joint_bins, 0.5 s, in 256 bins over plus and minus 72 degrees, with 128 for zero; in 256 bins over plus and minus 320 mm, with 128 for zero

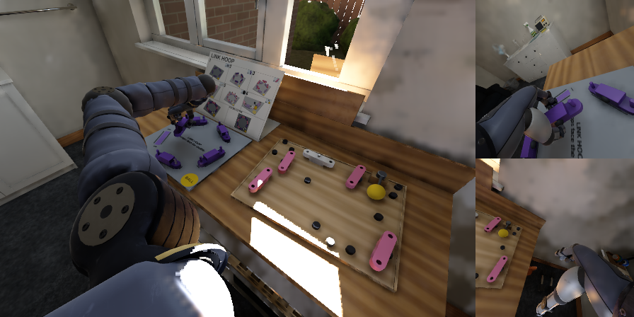R joints 111 36 -79 112 78 -96 74, 500 -97 1061, 0 0 -100, 100 0 0, 96, tips 15 -12 123, 21 106 124, 4 106 125, -13 107 122, -28 104 102. L joints 111 91 -121 74 53 -98 116, 300 770 825, -6 10 -99, 66 -74 -11, 33, tips 16 -21 124, 24 -69 126, 6 -69 125, -10 -43 55, -22 -42 51. Torso joints 567. Head 56 43. Camera 97 69 1284, 41 60 -69, 83 -56 0

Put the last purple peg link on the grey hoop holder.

128 128 128 128 128 128 128 255 128 128 128 128 128 128 128 128 128 128 128 128 128 128 128 120 135 124 110 128 151 119 49 128 128 128 128 128 128 128 128 128 128 128 128 128 128 128 128 128 128
